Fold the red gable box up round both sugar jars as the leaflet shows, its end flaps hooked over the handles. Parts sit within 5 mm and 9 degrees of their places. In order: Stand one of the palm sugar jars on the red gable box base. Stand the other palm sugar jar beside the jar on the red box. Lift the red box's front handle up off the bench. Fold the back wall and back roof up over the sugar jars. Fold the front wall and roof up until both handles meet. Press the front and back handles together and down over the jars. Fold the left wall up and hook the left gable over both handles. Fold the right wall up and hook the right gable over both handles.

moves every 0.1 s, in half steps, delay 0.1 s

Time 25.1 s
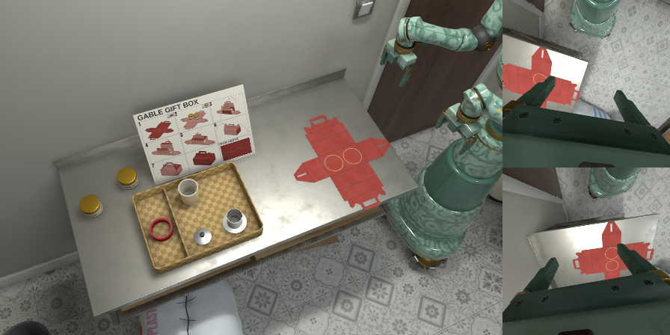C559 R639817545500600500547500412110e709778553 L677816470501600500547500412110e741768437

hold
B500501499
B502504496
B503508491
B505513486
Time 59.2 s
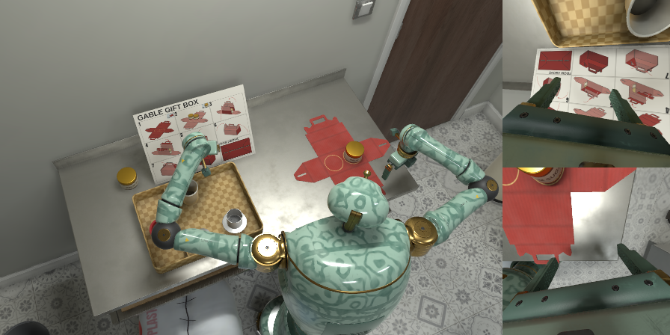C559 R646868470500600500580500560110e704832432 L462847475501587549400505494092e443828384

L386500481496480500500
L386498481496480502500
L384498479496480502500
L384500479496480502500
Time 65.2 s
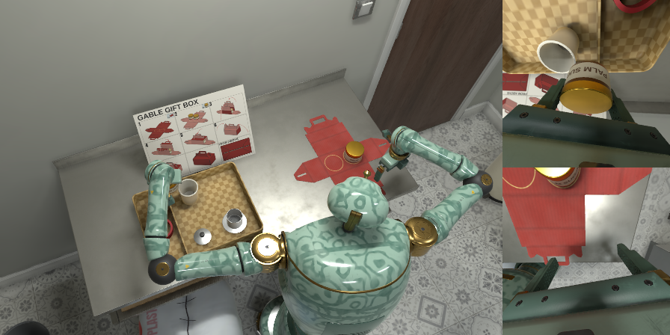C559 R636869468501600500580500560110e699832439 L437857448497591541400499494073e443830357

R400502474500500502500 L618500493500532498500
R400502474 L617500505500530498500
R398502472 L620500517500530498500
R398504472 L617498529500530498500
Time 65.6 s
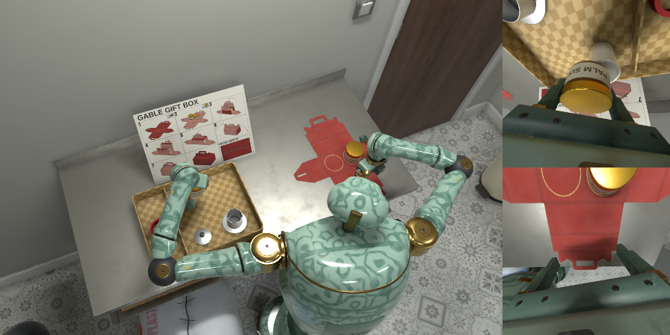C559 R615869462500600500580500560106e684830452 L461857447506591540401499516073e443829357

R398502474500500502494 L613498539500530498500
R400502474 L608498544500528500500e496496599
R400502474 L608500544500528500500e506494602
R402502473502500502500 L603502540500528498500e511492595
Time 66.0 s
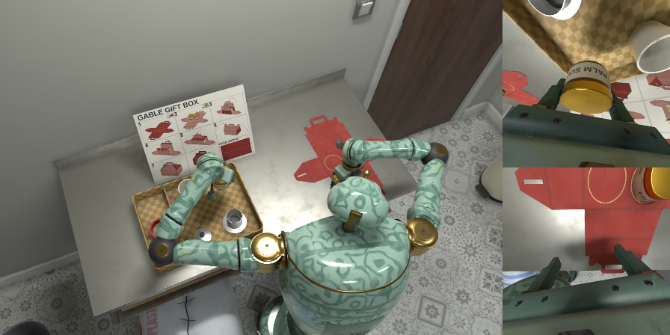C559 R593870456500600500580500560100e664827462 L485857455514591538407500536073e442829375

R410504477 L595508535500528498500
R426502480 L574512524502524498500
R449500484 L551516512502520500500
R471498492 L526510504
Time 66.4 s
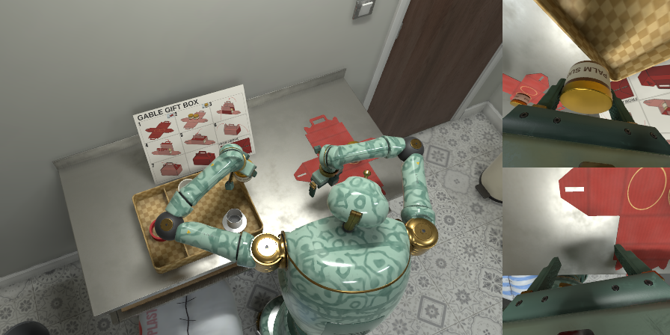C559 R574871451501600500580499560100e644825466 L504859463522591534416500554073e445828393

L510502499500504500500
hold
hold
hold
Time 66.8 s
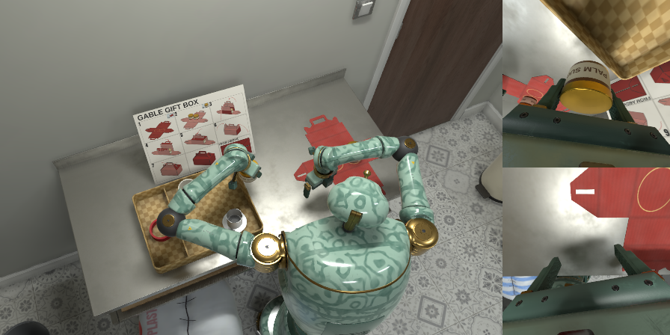C559 R571871450500600501580500560100e640825466 L508860463523591533419500558073e445829395

hold
hold
R502498498
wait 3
B501497498
B502488494
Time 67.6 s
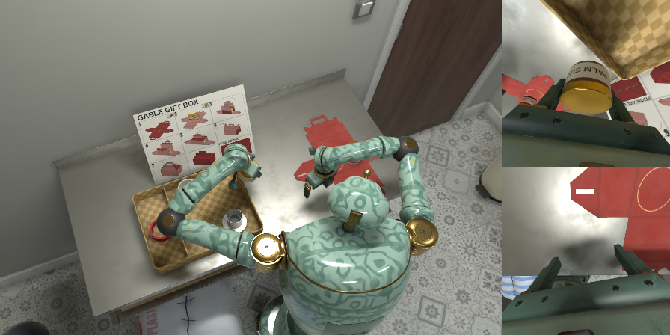C559 R571871450500600500580500560100e641825466 L508860463523591533418500558073e445829395

B505475487
B508463480
B510452474
B510445471
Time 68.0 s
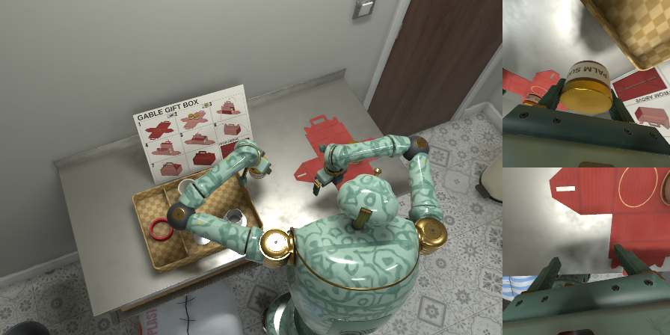C559 R583871454500600501582500557100e654825467 L520860469525591533421500561073e456829403

B511439468
B512438467
B512438466
B511443469
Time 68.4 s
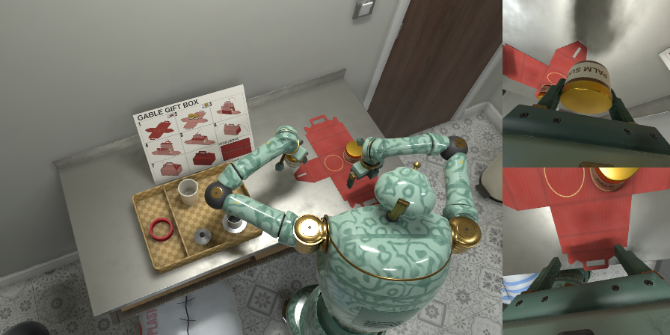C559 R617871461500600501587500549100e689825467 L556860482528591530427500568073e486829423

B510448473
B508458478
B506470484
L494500498500500498500 B503483490
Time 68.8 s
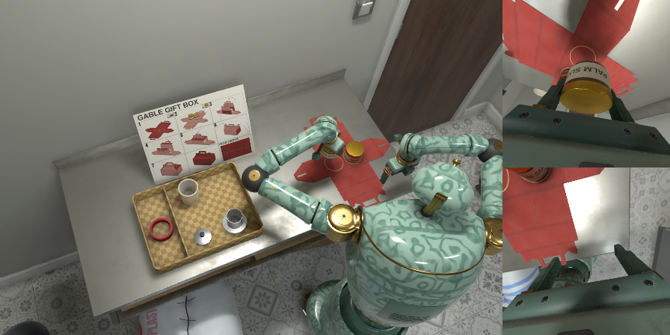C559 R648871465499600501591500542100e719825465 L589860491530591528432500574073e513829437

hold
hold
hold
hold
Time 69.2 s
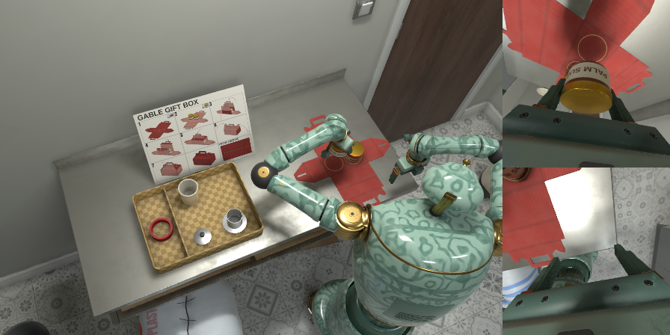C559 R653871465500600501592500540100e725825464 L595860492531591527434500575073e519829439

hold
hold
hold
R481500483 L498522498
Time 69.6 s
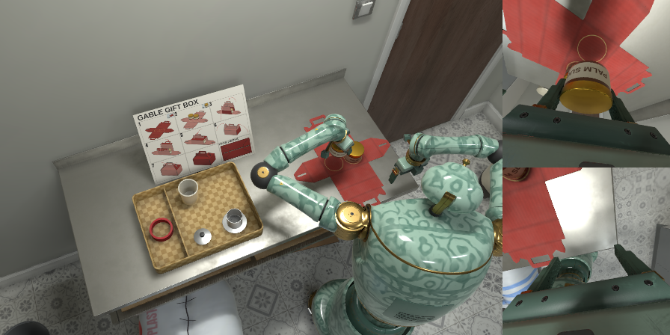C559 R653871465500600501592500540100e725825464 L595860492531591527434500575073e519829439

R459504467 L498548500
R436506451 L496566500
R425506442 L498566498500498500500
R423510438 L500560496
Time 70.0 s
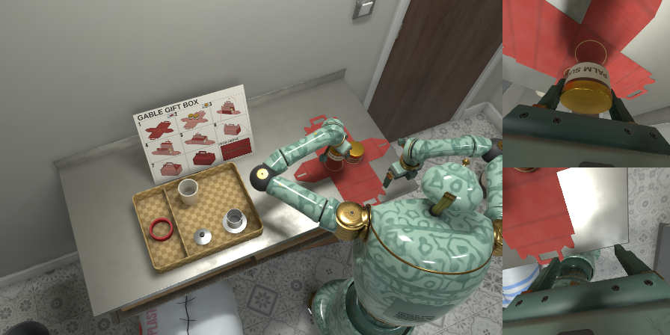C559 R646872459500600500592500540100e717824465 L594869492531591527434500575073e518832438

R427516441500500500494 L500548498
R436532451 L500528498
R451546466500500502495
R468548478 L502498498
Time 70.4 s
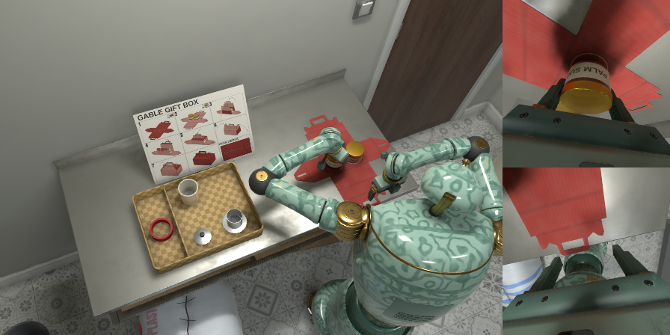C559 R630876447501600500592499540094e699823466 L594880492530591527433500574073e517836437

R481540487
R492524495
hold
hold
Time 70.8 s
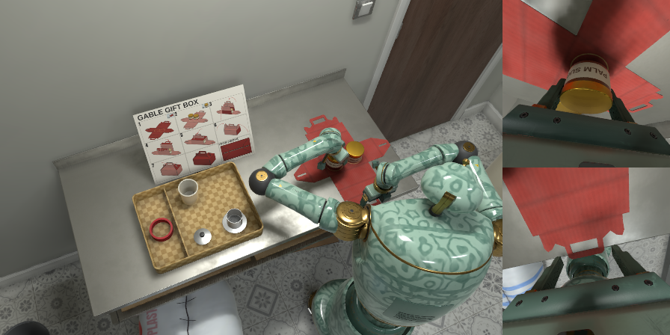C559 R625884444500600500592500540091e694829465 L594880492530591527433500574073e517836437

hold
R500514496500498500500e500520500 L502512502
R500528496 L504526506
R500528496 L504528504
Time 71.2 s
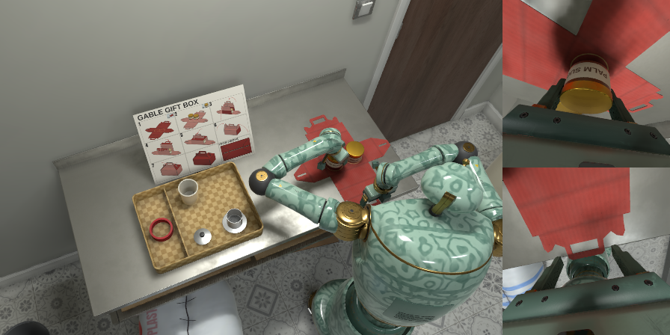C559 R625885444500600500591500540091e694831465 L595881492530591527433500574073e517836437

R500518498 L502520502
R500510498 L502510498
hold
hold
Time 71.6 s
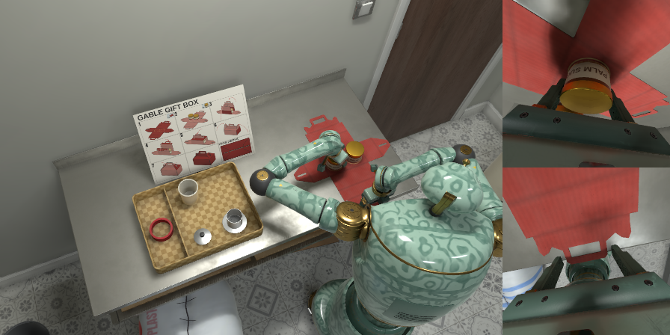C559 R625889443499600500591500541090e694835465 L595886493531591527433500574073e518838438

R502504498500500498483
hold
hold
R500504500
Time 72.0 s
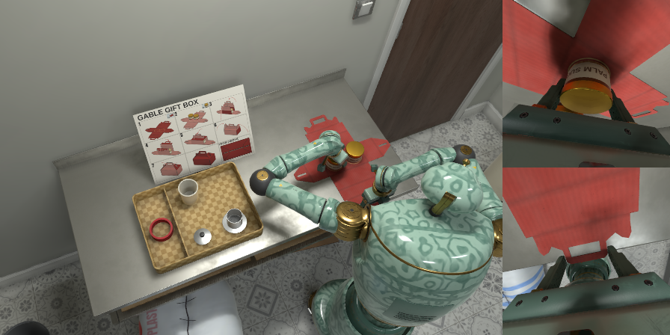C559 R625889443499600500591501541075e694835465 L595886493531591527433501574073e518838438

R500502500
R500494500
R500480502
R498456504
R497438510
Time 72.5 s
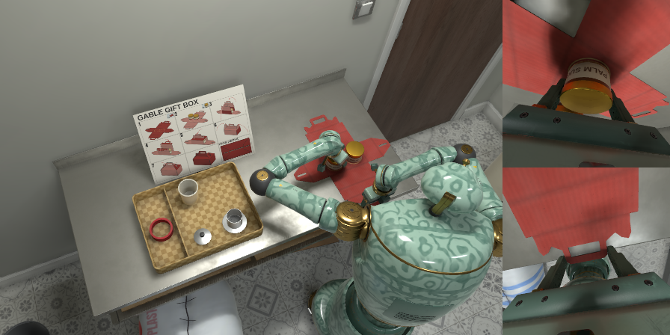C559 R625887443499600499591501541076e694833465 L595886493531591527433500574073e518838438

R491424519502500498497
R488418527
R483416537
R479420546
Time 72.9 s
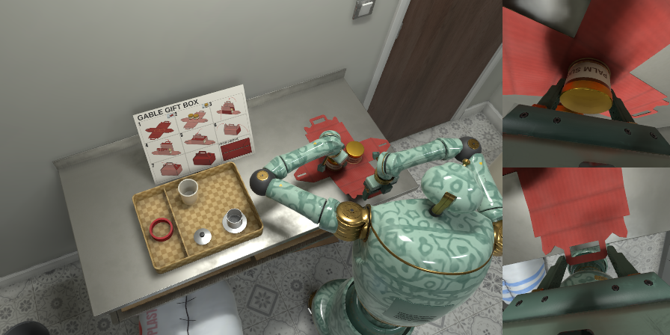C559 R623871447501600499591500541076e693821464 L595886493531591527433500574073e518838438

R476426554e487466491
R473432560
R471444562
R473454562
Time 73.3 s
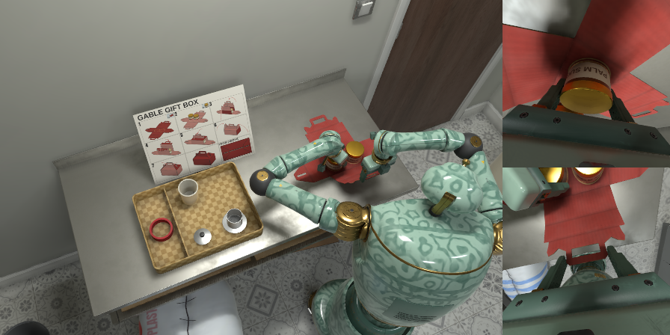C559 R618856459501600499591499541076e690813462 L595886493531591527433500574073e518838438

R476466554
R481478542
R490488523
hold
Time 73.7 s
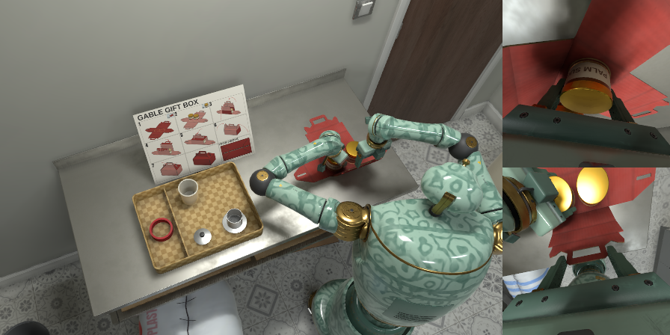C559 R614850468501600499591500541076e684810460 L595886493531591527433500574073e518838438

hold
hold
R498500500500502502535
hold
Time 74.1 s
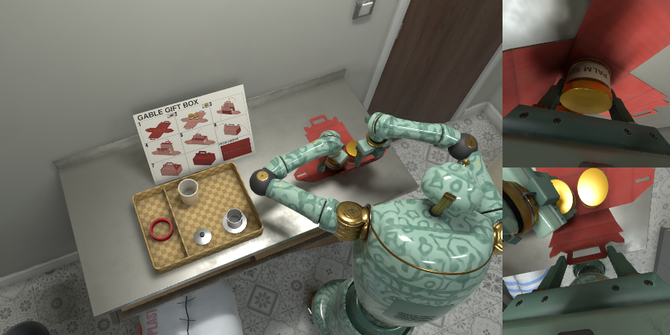C559 R614849469500600500591500541078e683810460 L595886493531591527433501574073e518838438

R500500500
R502498500500500500500
R508498499496506502500 L500504500500500502519
R522496502493518509500
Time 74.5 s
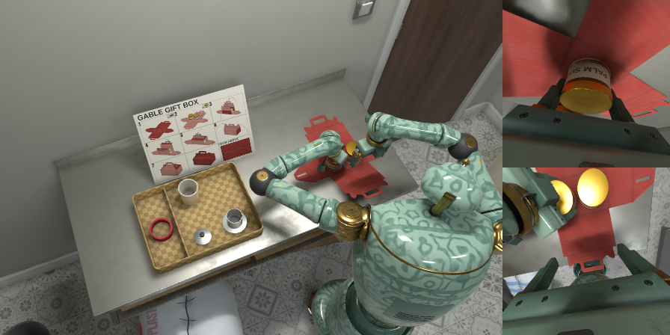C559 R614849469500600499591500540110e684810460 L595886493531591527433501574073e518838438

R535496505489526515500 L498488498
R539494507485530517500 L496458494
R537494505485530517500 L492434497500498500500
R536498503485530517500 L490424505498492500500
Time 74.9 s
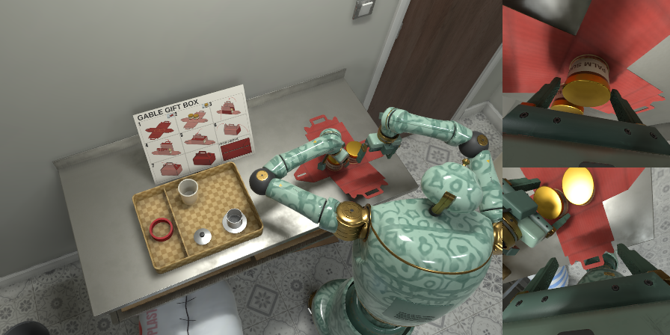C559 R621848470488599492597513521110e694811463 L595880492530591527433500574092e518837438

R536500503485530517500 L488440523494482500500
R536502503485530515500 L487472541490472503500
R534504501485530515500 L486500551486466503500
R534506499485530517500 L486512555486464503500
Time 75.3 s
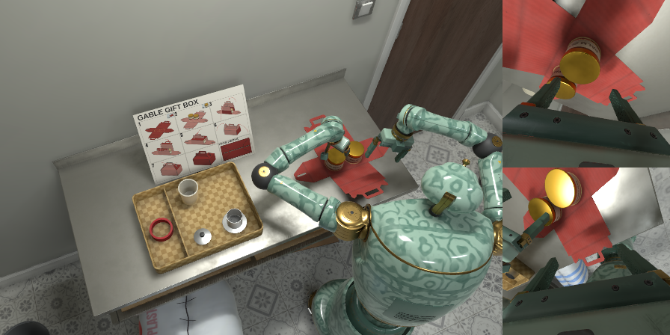C559 R629849471474596486597526497110e709816465 L592871498525593526422503563092e519833441

R534508497485530517500 L486516557488464503500
R534508497485530515500 L486514555488464503500
R532508500485530515500 L486514555488464503500e531490538
R534508499485530517500 L486514555488464505500
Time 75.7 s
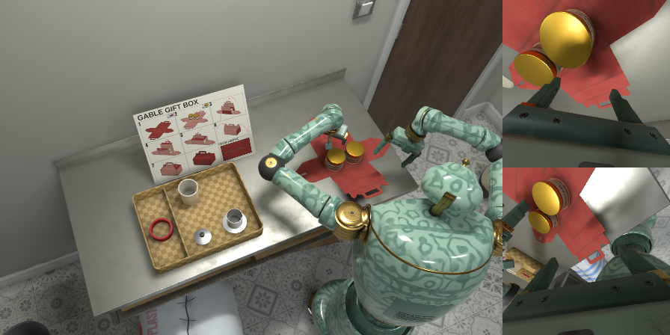C559 R636850471459590483589536472110e723823464 L589874510517596522408507539092e525833449

R532510500485530517500 L486514555488464505500
R528512498485530517500 L486514553488464503500
R522516498487530515500 L486514553490464503500
R516520499487530515500 L486516555490464503500
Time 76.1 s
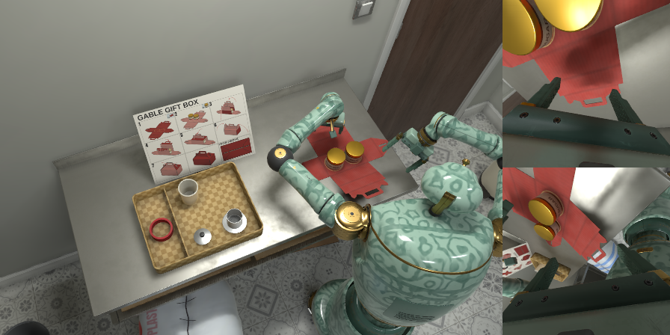C559 R642853471444582485575542449110e736831461 L586877522509598516401507513092e533831457

R512524499485530517500 L488514555488462503500
R506528500485528517500 L488514553488464503500
R502532498485530517500 L488514553488464503500
R496534498485530517500 L486514555488464503500
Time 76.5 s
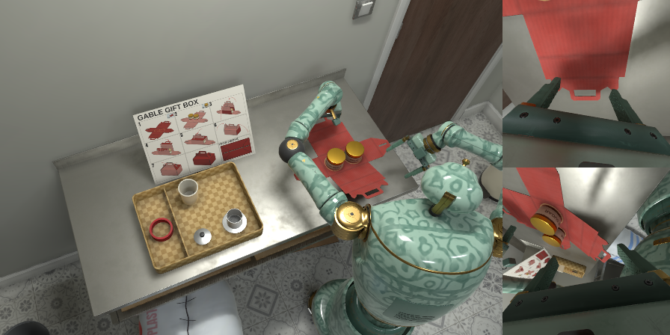C559 R644859471432573491557543430110e745840456 L583881534504600509401505486092e543830465

R494536498487528515500 L488514553490466503500
R494536498487528515500 L490512549490468503500
R494526498491522513500 L493510535494476502500
R498512498 L497504514498490502500
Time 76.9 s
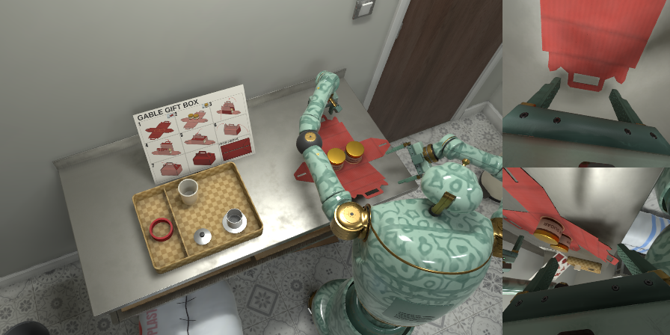C559 R643866471423564499535541416110e750850451 L581884545501600500408501462092e559830474

R498502498
hold
hold
hold
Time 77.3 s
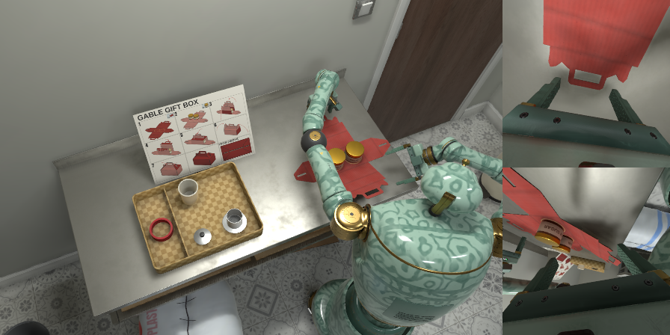C559 R643867471422563500533541415110e751852449 L580884546500600500408500460092e563830475

R489510493 L500518500
R477522486502498500500 L500536500
R467530483504496500500 L500538500
R463530485 L500524500
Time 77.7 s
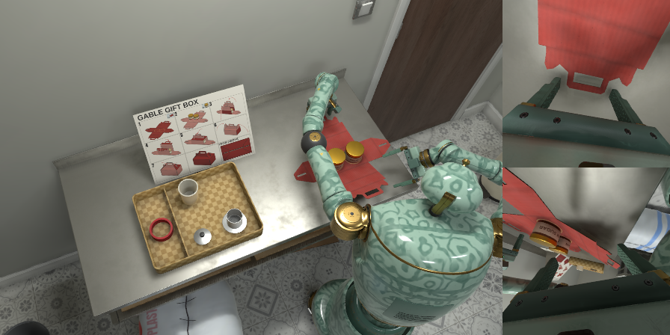C559 R640870470423563500534541415110e749854450 L580889546500600500408500460092e563833475

R465526489 L500512498
R474518496
R486508501
hold
